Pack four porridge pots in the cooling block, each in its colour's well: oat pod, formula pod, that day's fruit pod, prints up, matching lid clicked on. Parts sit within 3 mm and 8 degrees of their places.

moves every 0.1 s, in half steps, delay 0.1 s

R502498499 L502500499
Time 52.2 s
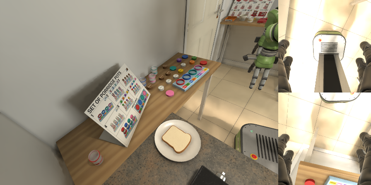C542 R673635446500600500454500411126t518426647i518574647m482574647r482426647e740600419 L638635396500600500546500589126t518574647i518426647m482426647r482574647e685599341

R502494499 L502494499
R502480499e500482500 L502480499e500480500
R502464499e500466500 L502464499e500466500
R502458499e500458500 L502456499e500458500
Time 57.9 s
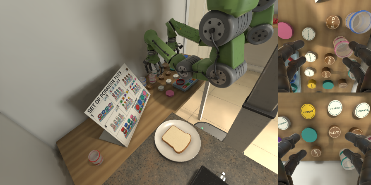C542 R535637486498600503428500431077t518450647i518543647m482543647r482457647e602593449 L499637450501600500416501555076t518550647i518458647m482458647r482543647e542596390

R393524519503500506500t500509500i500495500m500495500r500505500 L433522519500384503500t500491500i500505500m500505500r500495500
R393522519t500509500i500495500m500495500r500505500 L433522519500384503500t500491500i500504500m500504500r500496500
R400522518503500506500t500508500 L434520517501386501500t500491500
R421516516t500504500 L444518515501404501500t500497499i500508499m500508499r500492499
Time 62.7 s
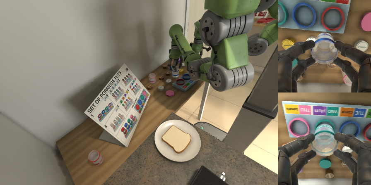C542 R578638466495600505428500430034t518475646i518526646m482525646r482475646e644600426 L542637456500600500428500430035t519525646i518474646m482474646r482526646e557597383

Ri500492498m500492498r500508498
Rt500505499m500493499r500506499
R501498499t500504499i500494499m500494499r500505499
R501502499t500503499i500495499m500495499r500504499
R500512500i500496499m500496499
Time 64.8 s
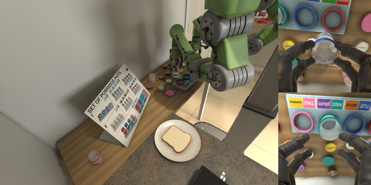C542 R577635477496600503428500430053t519465646i518535647m482534646r482465646e635597431 L544637455500600500428500430035t519525646i518474646m482474646r482526646e557597383

R485504597497500497500 L568500493
R487508595498500496500 L578500491
R489510581500500497500 L571498493
R490508557501500499500 L552498495i501505499m501506499r501495499
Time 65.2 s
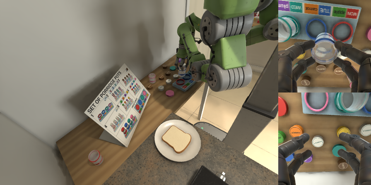C542 R574637497500600500428499431054t519465646i518535647m482534646r482465646e623596443 L558637454499600500428499430035t519525646i518474646m482474646r482526646e560598381

R495506531 L531498494i501505499m501506499r501495499
R497502511 Li501505499m501506499r501495499
Li501505499m501505499r501495499
R500498497500500500500 L500500497i501505499m501505499r501495499
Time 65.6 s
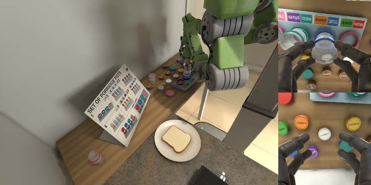C542 R573638503500600500428500431054t519465646i518535647m482534646r482465646e621596446 L563637454500600500428500430035t519525646i518474646m482474647r482526646e561598381

Lt499497500i501505499m501505499r501495499
R501500499 Li501504499m501505499r501495499
Li501504499m501505499r501495499
Lt500498499i501503499m501503499r501496499
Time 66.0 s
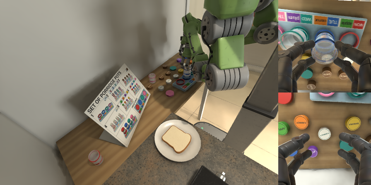C542 R573638503500600500428500431054t519465646i518535647m482534646r482465646e621596446 L563637454500600500428500430035t518525647i518474646m482474647r482526646e561598381

L501508499t500499499i501502499m501503499r501498499
L501518499i501501499m501502499r501498499e500506494
R500500497 L501524499i501503499m501503499r501497499
L500524497t500497499i501504499m501504499r501496499
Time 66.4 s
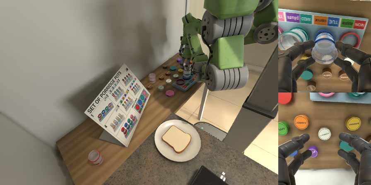C542 R573638503500600500428500431054t519465646i518535647m482534646r482465646e621596446 L563640454500600500428500430036t518526646i518474646m482474646r482526646e561600380

L500520497t500499500i500501500m500502500r500499500
L501514499t500501500i500499500m500499500r500501500
R500498497 L501510499t500502500i500498500r500502500
Lt500503500i500498500m500498500r500502500
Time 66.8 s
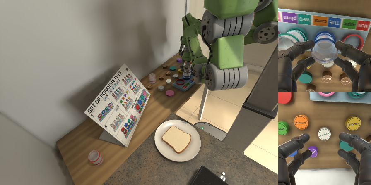C542 R573638503500600500428500431054t519465646i518535647m482534646r482465646e621596446 L563644454500600500428500430037t518527646i518473646m482473647r482527646e561602380

L500500497t500503500i500497500m500497500r500503500
R497498497 L500498497t500505500i500494500m500494500r500506500
R488500492 L496486496t500505500m500494500r500505500
R480500486 L493476496
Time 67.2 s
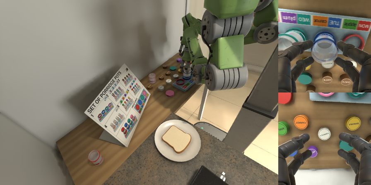C542 R572638503500600500428500431054t519465646i518535647m482534646r482465646e620596446 L563644454500600500428500430046t518531646i518469646m482469647r482531646e561602380

R484500490 L494480494
Re497504503 Le500482494
R493500493 L493494496t500501500i500498500m500499500r500502500
R464502480 L469480489501498501500m500499500
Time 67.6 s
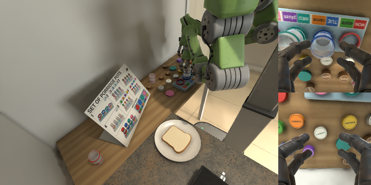C542 R569638501500600500428500431054t519465646i518535647m482534646r482465646e619597447 L562641453500600500428500430051t518534646i518467646m482466646r482533646e561598379

R433506463 L440468479501494501500
R413506453 L414472471500492500500
R407506450 L400484466500490500500
R405506448 L394496463500488500500
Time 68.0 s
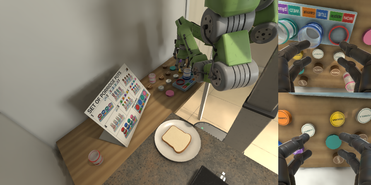C542 R555640494501600500428500431054t519465646i518535647m482534646r482465646e612598448 L548636449500600500431500427053t518534646i518465646m482466646r482535646e558595375

R405506448 L396504461500488503500
R407506450 L399510461500488503500
R408506451 L401512458500490503500
R408508451 L403512454500490503500
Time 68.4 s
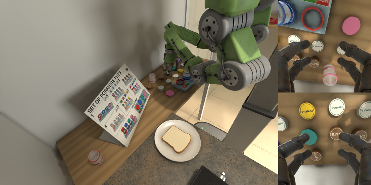C542 R535641483501600500428501431054t519465646i518535647m482534646r482465646e599599449 L526637441500600501438501422053t518534646i518465646m482466646r482535646e557596373

R407508450 L403512449500488503500
R407506450 L405510443500488503500
R407506450 L409506436500490503500
R408506451e462490497 L416504428500490503500e487510496
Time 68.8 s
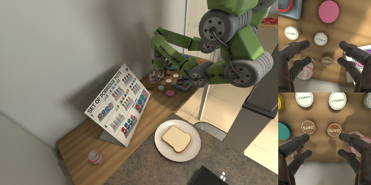C542 R515643473501600500428501431054t519465646i518535647m482535646r482465646e584596449 L506639430499600502444501417053t518534646i518465646m482466646r482535646e554597372

R414506454e433474492 L423500424499488504500
R434502465 L430498417499488504500
R456498477 L434496412499488501500
R503498500500500500500 L503498500500500500500
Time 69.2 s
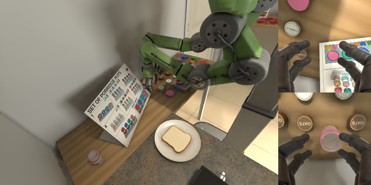C542 R500645465501600500428501431054t519465646i518535647m482535646r482465646e575592447 L492640416498600502450501413053t518534646i518465646m482466646r482535646e553598370

hold
hold
hold
R503498500
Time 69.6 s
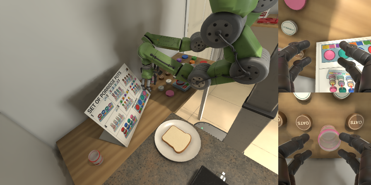C542 R500645465501600500428501431054t519465646i518535647m482535646r482465646e574592447 L492640416498600502450501413053t518534646i518465646m482466646r482535646e553598371

hold
R497500497500500503500 L496498496499500499500
R487502493 L486496489494498494500e479494513
R484510493500500503500 L471498470491496492500e469490515
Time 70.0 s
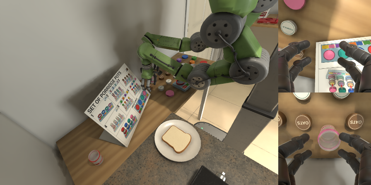C542 R499645465500600500428500431054t519465646i518535647m482535646r482465646e573592447 L491640416499600501450501413053t518534646i518465646m482466646r482535646e551597372

R491522497 L456504444493494490500e469488506
R499524499t500505500i500495500m500495500r500505500 L451508420496490493500
R504522498 L457508406498488496500
R504514498t500505500i500495500m500495500r500505500 L462508400499490499500
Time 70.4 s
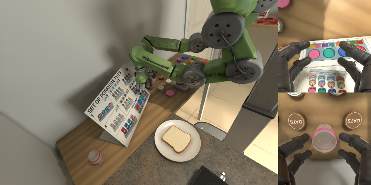C542 R497649464500600500428500431050t519467646i518533647m482533647r482467646e573593447 L482641403506600498455500411053t518534646i518465646m482466646r482535646e546595371

R506508500t500505500i500495500m500495500r500505500e499500501 L468508397497490500500e490512485
Rt500505500i500495500m500495500r500505500e499498501 L469506396497490503500
R503502500t500502500r500503500 L475504396500488503500
Rt500505499i500491498m500491498r500509498 L479502394500488503500
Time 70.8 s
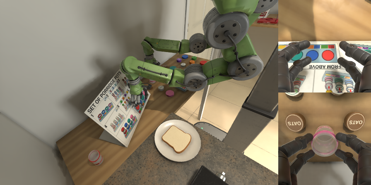C542 R498651464500600500428500431038t519473646i518527647m482527647r482473646e573593447 L474643381506600498462501408053t518534646i518465646m482466646r482535646e545597367

Rt500509497i500486496m500486496r500514496 L482498394499490504500
R504490501r500514496 L483496393497490506500
R504478501t500507498i500489497m500489497r500512497 L485494391500490506500
R509462505i500490497 L483492393500490506500
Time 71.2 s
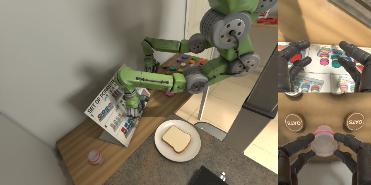C542 R497650464500600500428500431033t519475646i518525646m482525646r482474646e573593447 L470643359504600499470500405053t518534646i518465646m482466646r482535646e543597363

R516452512t500506499m500490497r500511497 L479490394499488504500
R533450529 L471488397499488504500
R556458548e513496510 L461488402499490504500e453480466
R572466561t499505498i500491497r500510497 L453488408499490504500
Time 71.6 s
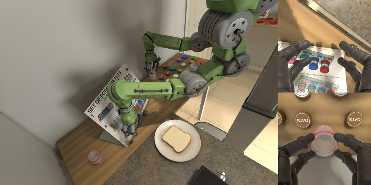C542 R502641468499600500428500431033t519475646i518525646m482525646r482474646e577592449 L464641337501600501477501403053t518534646i518465646m482466646r482535646e535594357

R582476565t499504499i500492498m500492498r500509498 L446490409497488506500
R589484560i500493498r500508498 L439492414497488506500
R593486553r500509498 L432492418499490507500
R597492546t500505499i500492498m500491498r500510498 L421496435499490507500
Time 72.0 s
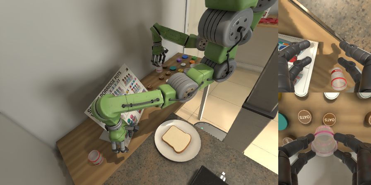C542 R519636481498600500428499431034t518475646i518525646m482525646r482474646e590594452 L452640318500600501485501401053t518534646i518465646m482466646r482535646e520590347

R600496540 L408498454499490507500
R603498534e569498491 L398500477499488507500e451488481
R607498527 L394500498499488507500e415468482
R609500516t500504499i500493498m500492498r500508498 L397502518499490504500
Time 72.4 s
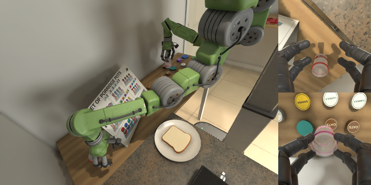C542 R539635489498600500428499431034t518475646i518525646m482525646r482474646e605595450 L433640309496600501493501400053t518534646i518465646m482466646r482535646e503584339

R608502506i500494499m500493498r500507498 L407504533499492507500
R609504496t500503499m500494498 L433514535497494509500
R610506489i500495499 L462520525
R608506479r500506498 L485518513
